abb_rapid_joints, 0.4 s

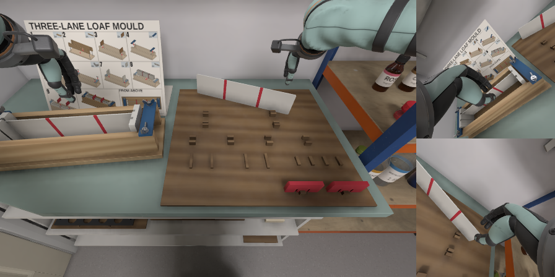R joints 112 63 -97 89 95 -75 92, 641 -227 178, 3 -1 -100, 97 -25 4, 23, tips 13 22 105, 18 58 105, 4 57 105. L joints 88 88 -48 126 115 -110 105, 464 262 252, 0 0 -100, -99 -17 0, 13, tips 13 -27 104, 17 -52 106, 4 -52 106. Torso joints 211. Base. Head 0 40. Camera 163 0 469, 65 0 -76, 0 -100 0
T_ROB_R: MoveAbsJ [112.3,63.3,-96.8,89.4,94.9,-75.2,92.4], vmax, fine, tool0;
T_ROB_R: g_MoveTo 23.1;
T_ROB_R: Set_thumb [12.8,21.8,104.5];
T_ROB_R: Set_index [17.7,57.5,105.5];
T_ROB_R: Set_middle [3.6,57.5,105.4];
T_ROB_L: MoveAbsJ [88.3,87.6,-47.8,125.7,115.5,-110.4,105.3], vmax, fine, tool0;
T_ROB_L: g_MoveTo 13.1;
T_ROB_L: Set_thumb [12.5,-26.6,104.2];
T_ROB_L: Set_index [17.4,-52.2,105.5];
T_ROB_L: Set_middle [3.8,-52.3,105.7];
Set_torso [211.3];
Set_base [0.0,0.0,0.0];
Set_head [0.0,40.1];

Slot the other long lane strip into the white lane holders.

T_ROB_R: MoveAbsJ [107.2,41.2,-95.7,64.0,91.5,-72.3,91.4], vmax, fine, tool0;
T_ROB_R: g_MoveTo 9.5;
T_ROB_R: Set_thumb [13.8,33.3,101.5];
T_ROB_R: Set_index [17.7,48.8,103.0];
T_ROB_R: Set_middle [3.6,53.3,103.9];
T_ROB_L: MoveAbsJ [88.4,87.7,-47.7,125.8,115.6,-110.4,105.3], vmax, fine, tool0;
T_ROB_L: g_MoveTo 13.6;
T_ROB_L: Set_thumb [12.6,-26.3,104.4];
Set_base [0.1,0.0,0.0];
Set_head [-0.1,40.0];
